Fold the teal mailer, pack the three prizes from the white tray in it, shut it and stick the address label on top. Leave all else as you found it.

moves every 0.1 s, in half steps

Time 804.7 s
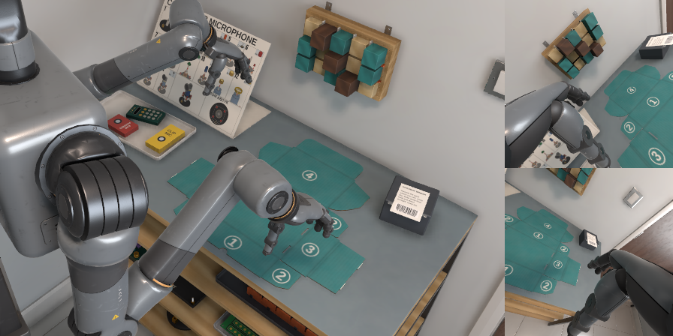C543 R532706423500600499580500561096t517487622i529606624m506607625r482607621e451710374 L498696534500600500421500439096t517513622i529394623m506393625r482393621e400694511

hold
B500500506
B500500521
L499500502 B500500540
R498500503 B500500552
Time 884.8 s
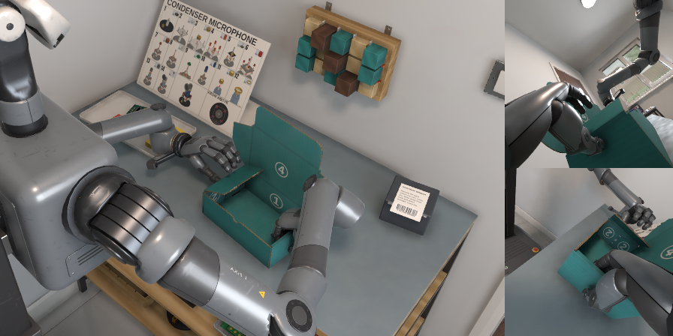C543 R540762462501600498423502563003t517541621i525562622m506559624r486559620e524702371 L498743503573541446467591525057t516491624i527418625m506418625r484419621e381726498

L504506498502504504500i500504500m500503500r500503500
Rm500486493r500500501 L504506498504506505500t501495500
L505506496505508506500t501495500
L505506496507508510500t501499500
L506508495510508513500t501491500i500505500m500503500
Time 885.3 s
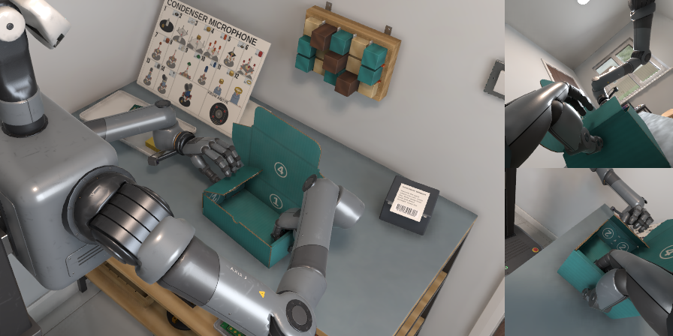C543 R540762462501600498423502563003t517541621i525562622m506559624r486559621e524702371 L498744503567548444463588531050t516488623i526422625m506421625r485421621e383724501

Rm500487494r500502500 L508508493515506519500t502483498i499509499m500505499
L509508492520506523500t502478497i499512498m500507499r501507500
L511508488523506525500t501500500i500496500m500498500r500501500
Rr500497499 L512510487524506528500t501506501i501492501r500499500
R500510497 L514510485527506531500t501508502i501489501e507464543
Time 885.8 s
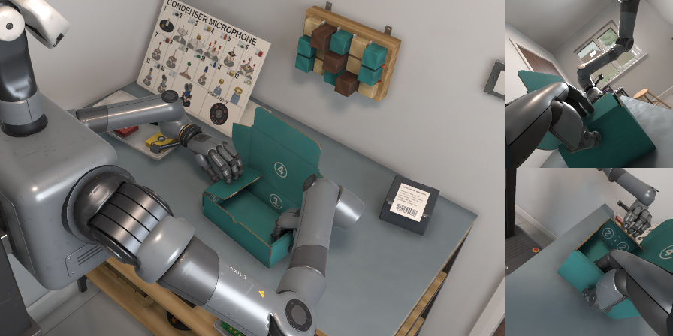C543 R540762462501600498423502563003t517541621i525562622m506559624r486561620e524702371 L499747502551571452448570549041t516482623i526425625m506424624r485424621e382718509

L512514487530506533500t501505501i500495500e512458547
Rr500500501 L510516490530504533500i500499500
R500510500 L509516492530502530500i500501500
Rm500486494r500501500 L508518493528500529500
Rr500502500 L508518496525500527500t500498500r500502500
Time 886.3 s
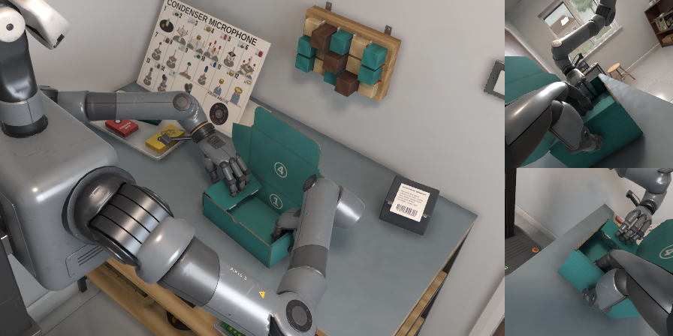C543 R540762462501600498423502563003t517541621i525562622m506560624r486560621e524702371 L501752500526593474434537566049t517487624i526421625m506422624r485422621e387708519

L507512498516500515500t500492499i500503500m500501500r500505500
Rr500499499 L503506500
Lt500492499i500503500m500502500
Rr500497499 Li500504500m500502500r500502500
Lt501493500m500502500r500502500
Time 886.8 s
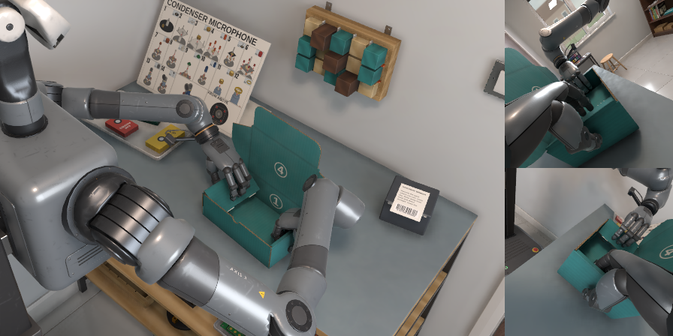C543 R540762462501600498423502563003t517541621i525562622m506560624r486559620e524702371 L501754500520596481432527568045t517484623i526423625m506423624r485426621e389706521

hold
Lt501495500i500501500
L502502501499500502500t501493499i500502499m500501500
Rr500500501 L502508501504500505500t501492499
L502514501508500509500t501491499i500504499m500503500r500503500
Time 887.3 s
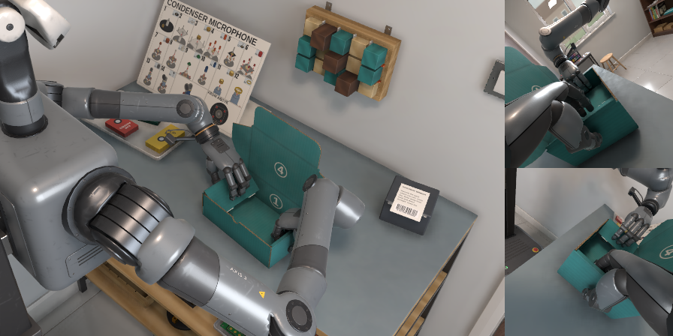C543 R540762462501600498423502563003t517541621i525562622m506559624r486559620e524702371 L501754500518597482431525568041t517482623i526425624m506424624r485427621e389706521

L500514500508500509500t500492499r500502499
Rr500503500 L499516502508500509500t500492499i500504500m500503500r500503499
L499518502510500510500t500491499i500504500m500502500
R500510497 L502518501510500510500t501491499i500505500m500503500
Rr500496499 L502514501508500509500t501491498i500506499m500503499r500501500
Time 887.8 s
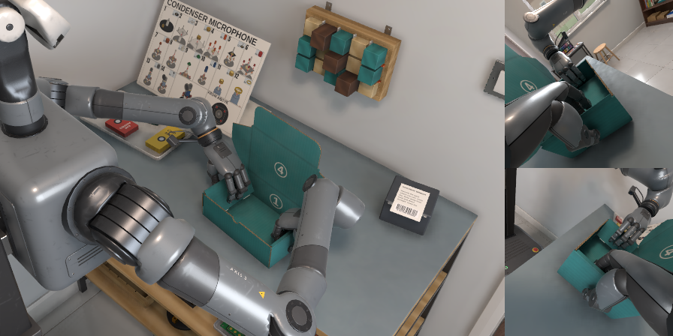C543 R540762462501600498423502563003t517541621i525562622m506560624r486562621e524702371 L500757501510599491430513570031t517476623i526430624m506428624r485430620e392704522

R500510500 L499512502508500509500t501490498i500506499m500504499
L500512500507500510500t501489498i500506499m500504499
R500510497r500501500 L500512500507500508500i500506499r500501500
Rr500502501 L499514502505500506500t501489498i500507499m500503500
R500510500 L496516505505500506500t501488498i500507499m500503500
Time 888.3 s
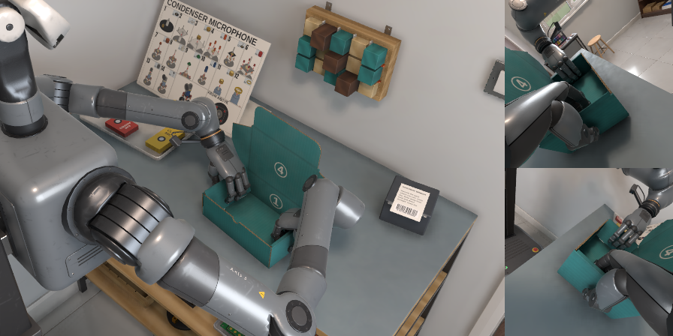C543 R540762461501600499423502563003t517541621i525562622m506560624r486560621e524702371 L499759502503600498429504570022t517471622i525433624m506432623r485432620e394703523

Rt504526487r500499500 L495514504505500506500t501487497i500508498m500504499r500501500
Rr500500499 L495514504504500505500t501487497i499509498m500505499
L498514503502500504500t502487497i499510498m500506499r500501500
L499514502502500504500t502487496i499511497r500501500
Rr500497499 Lt502486496i499511497m500506498r500502500
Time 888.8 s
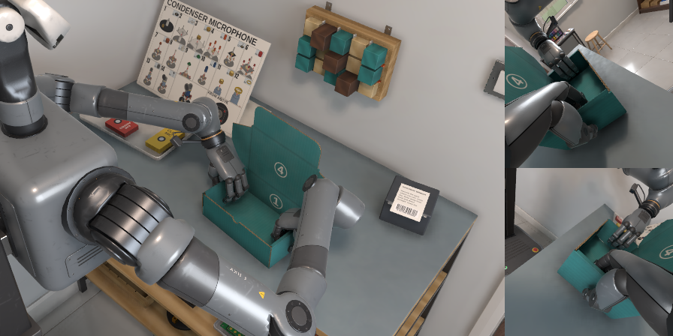C543 R540762462501600498423502563003t516541621i525562622m506560624r486560620e524702371 L498760502500600501429499570015t517467622i525436624m506435623r486433620e395702523

L500512500t502485495i499511497m500506498
hold
Lt502483494i499511496m500506498r500502500
Rr500500501 Lt502482494i499512496m500506498
hold
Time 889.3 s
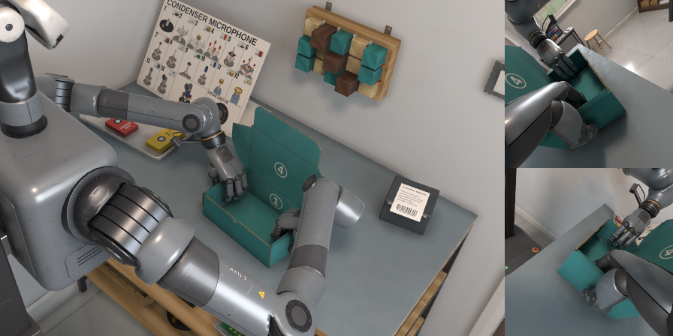C543 R540762462501600498423502563003t516541621i525562622m506559624r486559620e524702371 L498760502499600501429499570012t516466621i525438623m506437623r486435620e395702523

Lt503480493i499513496m500507498r500502500
Rt503519491i500494498m500490496r500501500
Rt501506498i500498499m500497499r500500499 Lt503478492i499514495m500508497r500503500
Rt500499500i500501500m500501500
Rt500499500i500501500m500501500r500501500 Lt503477491i499515495r500503499
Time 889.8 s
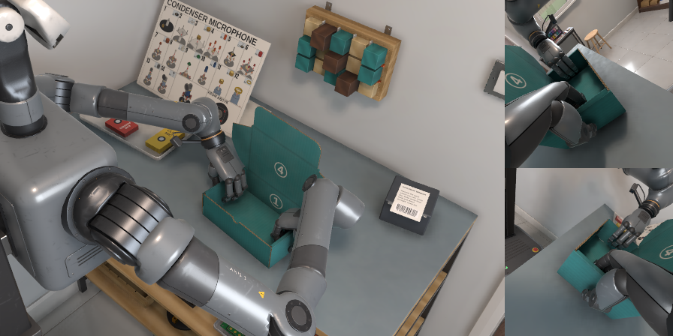C543 R540762462501600498423502563005t516539621i525562622m506560624r486559620e524702371 L498760503499600501429499570010t516465621i525439623m506438623r486437621e395702523

R501510498t500499500i500502500m500502500r500503500 Lt504476490i499515494m500508496r500504499
R501506498t500499500i500503501m500502500r500504500
Rt500492500i501507501m500507500r499508500 L502510497500502500500t504475489i499516493m500509496
Rt500487502i501509502m500508501r499507501
Rt501488502 Lt504474489i499516493r500504499
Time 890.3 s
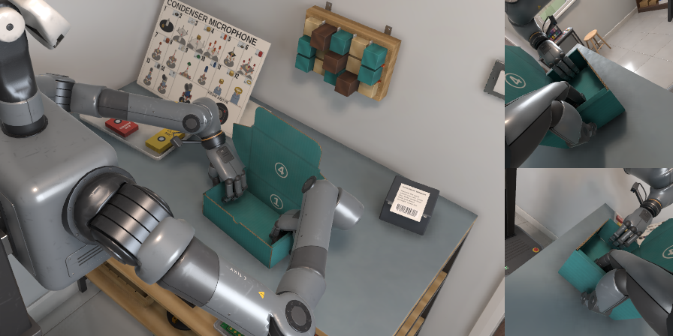C543 R539763461501600498423502563020t516532622i526570623m506567624r486567620e524702371 L498760503499600501429498571008t516464621i525440623m506439623r486439620e395702523

Ri500503501m500502500 L501508498
R503488500i500500501
R503442500i500498500
R502402501502502501500i500497500
R492404501505506506500i500497500e513466477
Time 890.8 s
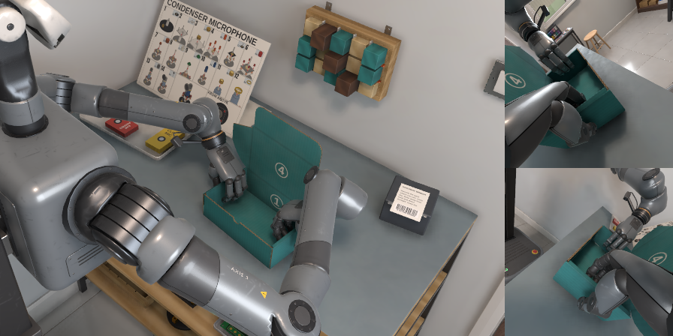C543 R540752461501600499423502564029t517524623i526571624m506569624r485569621e525699369 L498760502499600501429498571008t516463621i525440623m506439623r486439620e395702523

R478432499513516515500 Li499516493m500509496r500505498
R452458494533536533500 L500508500
R437474490546548542500
R459488491531532529500
R487498498512512511500
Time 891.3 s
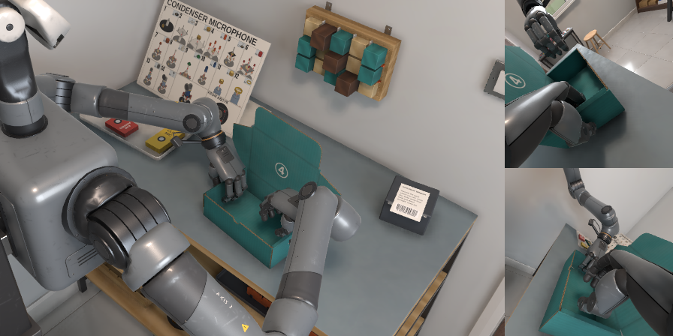C543 R528740460482595526446468578028t517524623i526569625m506569624r485569621e516700351 L498760502499600502429498571007t516463621i525440623m506439623r486439620e395702523

hold
hold
hold
Lt504477490i499517493m500510495
hold
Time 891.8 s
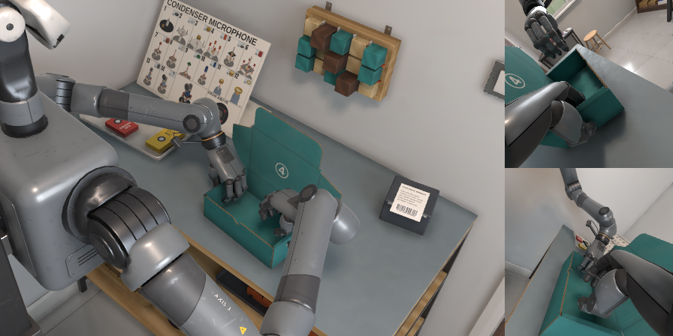C543 R528740461481594527447466578028t517524623i526569625m506569624r485569621e515701351 L498760502499600501429498571007t517462621i525440623m506439623r486439620e395702523

R502502501
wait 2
Ri500501500
Rt517508500i501514501m500507502r500502500
Rt541527491i504538496m500530504r499516502
Rt550546476i506559483m500561495r497538500
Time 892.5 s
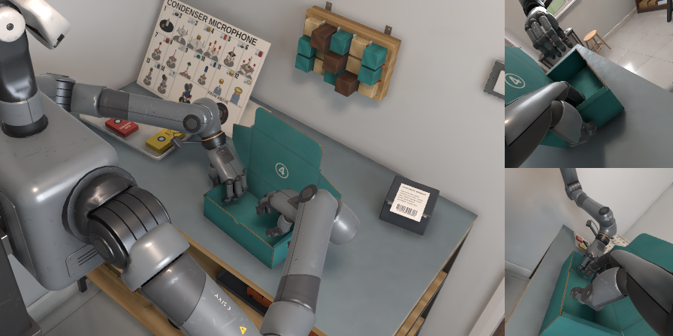C543 R528740461481594527447466578036t546538621i528594624m506587628r485578623e515701351 L498760502499600501429498571006t517462621i525440623m506439623r486439620e395702523

Rt534558461i506553476m500571478r494562485
Rt503556459i504534478m500554473r494557476 Lt503478491r500505498
Rt489536472i502516485
Rt489516488i501506495
Rt496501501i497478514m500493506r500501499
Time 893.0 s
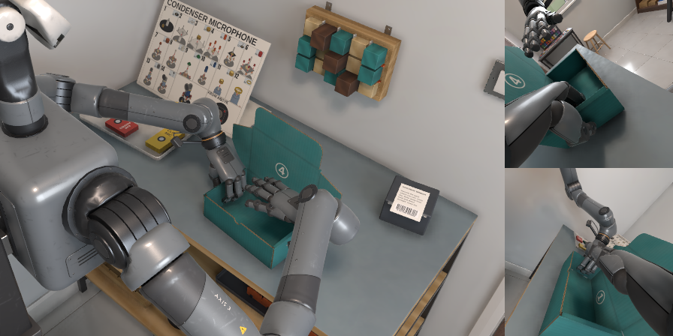C543 R528740461481594527447466578030t563600576i533641599m506653602r478642600e515701351 L498760502499600501429498571006t517462621i525440623m506439623r486439620e395702523

Rt498489512i493427515m500442524r503469518
Rt491478520i492405480m500398500r508417511
Rt479470521i495429449m500402458r508400470
Rt479475516m500444440r505430443
Rt486485507r501475451
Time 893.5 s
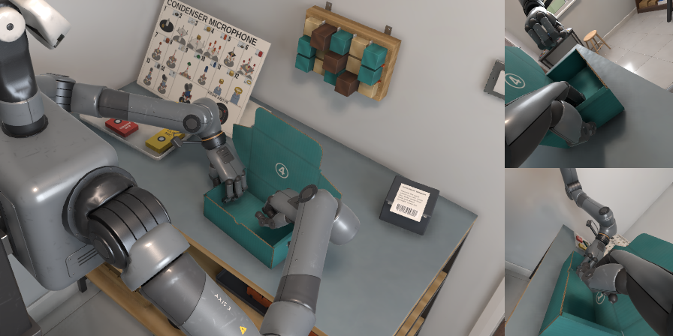C543 R528740461481594527447466578000t545569600i524542571m506540573r487537573e515701351 L498760502499600501429498571007t517462621i525440623m506439623r486439620e395702523

Rt494494502
Rt494497500m500500495r500500494
R491500508t495501499i500499497r500501496
R451492538500498500500t497499500i500500498
R411486568498496499500i500500498
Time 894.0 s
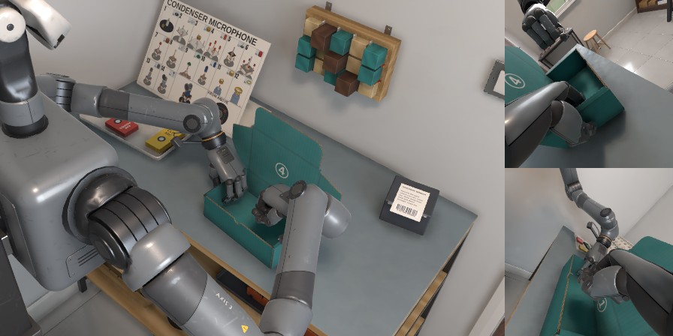C543 R521739466480594527446467577000t539565602i525542566m506540564r487538560e516702352 L498760502499600501429498571007t517462621i525440623m506439623r486440620e395702523

R396490577r500500499
R400502572494500501500t498500500 Lt503479492i499516494r500506497
R404518567488500509500
R412530563484500515500
R426540554484500515500 L500508503
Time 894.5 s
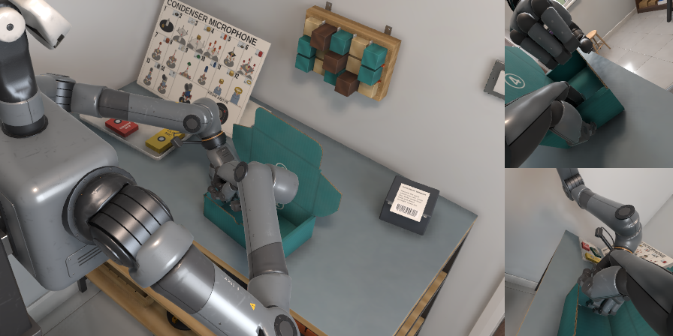C543 R495743484474595517448471580000t538564602i525542565m506540564r487538559e518708368 L498760502499600501429498571006t517462621i525440623m506440623r486440619e395702523

R443544545487500510500
R463544532494500505500
R480542520 Lt503476491i499518493m500513494r500504498
R493538510
R500532503
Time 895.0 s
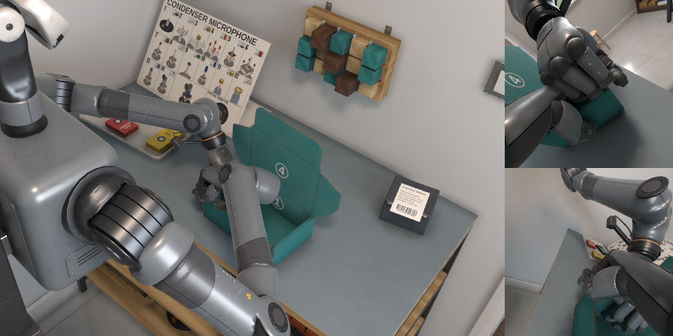C543 R487753490471595514448472581000t538564602i525542565m506540564r487538559e515714377 L498760502499600501429498571003t516461622i525442623m506441622r486441619e395702523

R506530499
R507528498 L502506501
R511528496 L502512501
R512536494m500500501 L502520501
R514540491 L502526501
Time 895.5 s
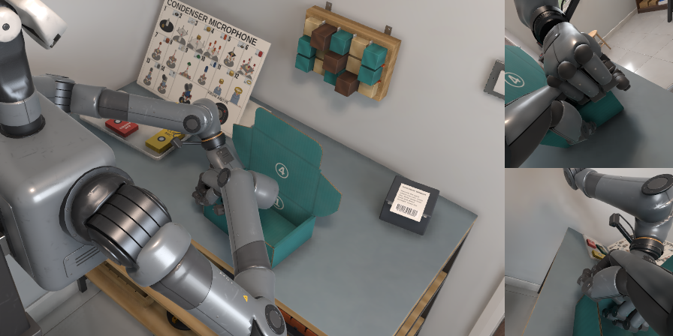C543 R487755490473595517448471580000t538563602i525542565m506541563r487538559e514715377 L498761502499600501429499571003t516462622i525442623m506442622r486441619e396702522

R516544489m500499502 L502530501
R516542489i500500499m500499502
L500524503t505470484m500506498r500500501
Rm500498502
Rr500499500
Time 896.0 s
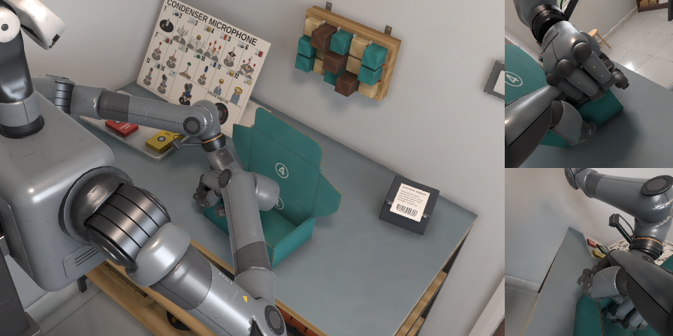C543 R488756490473595516447471580000t538563602i525542564m506542564r487538559e514715376 L498762502499600501429498570003t516462622i524442623m506442622r486441619e396703522

hold
Rm500497502
R513534492
R513510492t500500499 L502520501
R516484492 L500516503
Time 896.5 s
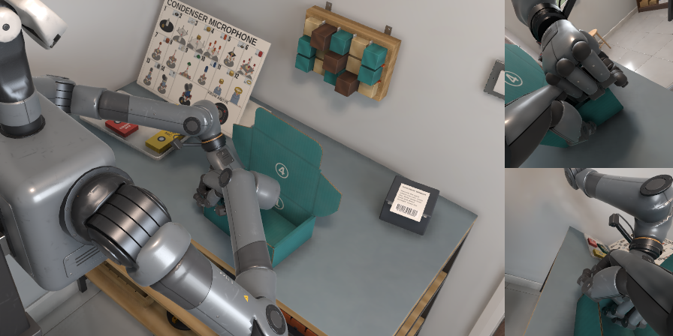C543 R488755489472595514447473581000t538563602i525542564m506539566r487537560e515714376 L498762502499600501429498570003t516462621i524442623m506442622r486441620e396703522

R523458490499502502500m500498499 L500514503
R535436481507502498500t499501500m500500499 L500510500
R559432462513502490500m500501499r500501500 L499508502500500500500
R581436446516502485500m500502499 L499506502m500507497r500502500
R590450438513498490500
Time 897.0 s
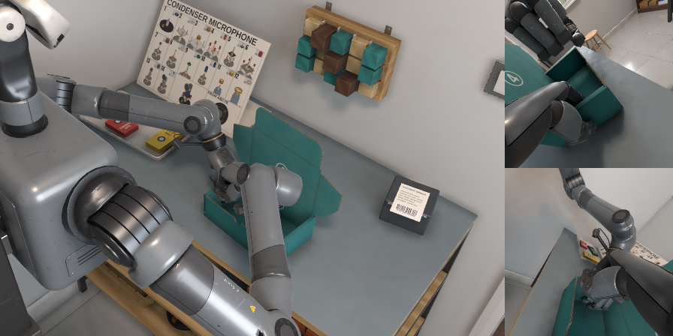C543 R503739479481595523446470579000t538563602i525542564m506540565r487538559e518707365 L499761502499600501429498570004t516462621i525442623m506441623r486440620e396703522

R591464436508494493500
R590478438501492496500 Lr500503499
R590486438495490496500
R591488436494488495500
R591488436494486495500
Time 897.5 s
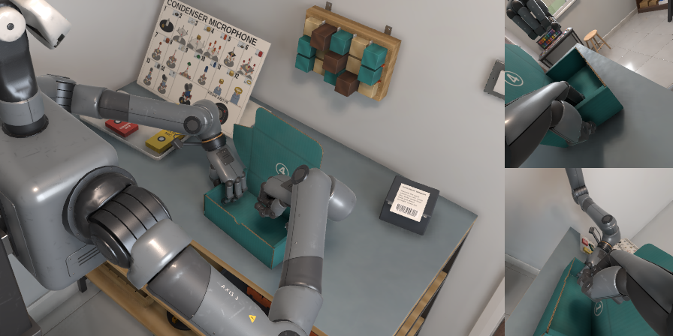C543 R527733462483596521438473574000t538563602i525542564m506540565r487538559e520697354 L499761502499600501429499571004t516462621i525442623m506441623r486441620e395702522

R593486440492484497500
R594484446492482494500
R595480451490480490500
R598476457487478488500
R599472462485474486500
